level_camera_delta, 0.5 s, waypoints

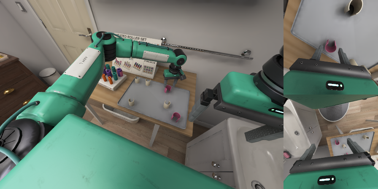R 178 210 81, -1 100 1, -92 -1 38, 110. L 197 478 478, 0 100 0, -100 0 -9, 54. Camera 558, 0 77 63, 100 0 0

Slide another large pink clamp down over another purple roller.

R500500500 L499537503500500500500
